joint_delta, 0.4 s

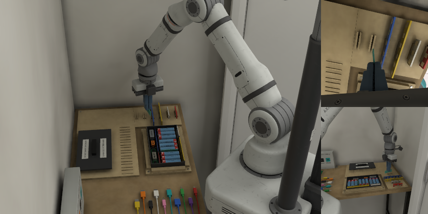R joints 8 41 102 0 37 21, 601 -77 67, 1 0 -100, -49 -87 -1, 1. Torso joints 526. Base. Camera -361 1096 1102, 50 -65 -56, -79 -61 0

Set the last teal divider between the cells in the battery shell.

R463410688500406138499 B500500500
